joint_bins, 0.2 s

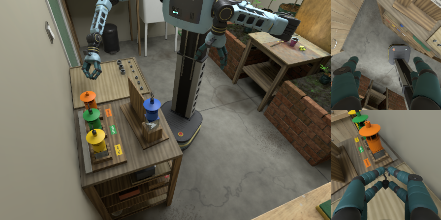R joints 63 67 -95 88 -70 11 -116, 583 -311 980, 66 40 -64, 43 -90 -11, 3, tips 19 -9 130, 19 11 130, -19 13 130, -19 -14 131. L joints 92 80 -75 133 -78 103 -36, 342 278 1201, 0 0 -100, 0 -100 0, 112, tips 19 66 131, 19 -66 131, -19 -66 131, -19 66 131. Torso joints 851. Base. Camera 1136 507 1708, -59 -33 -74, -54 84 5

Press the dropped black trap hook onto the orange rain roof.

138 114 117 126 126 90 127 0 128 128 128 128 128 128 128 128 128 128 128 128 128 128 128 128 128 128 128 255 128 128 128 128 128 128 128 128 128 128 128 128 128 128 128 128
